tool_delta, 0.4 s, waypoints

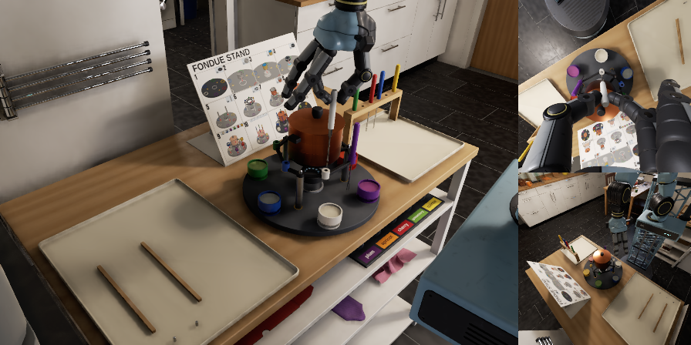R 159 400 858, -6 100 -1, -98 -6 -20, 7, tips 0 -16 175, 30 103 173, 0 14 177, -30 95 176. Camera 727, 0 57 82, 100 0 0

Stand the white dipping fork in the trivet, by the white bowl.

R501501510500500500493t500519491i500506496m500470484r500500500
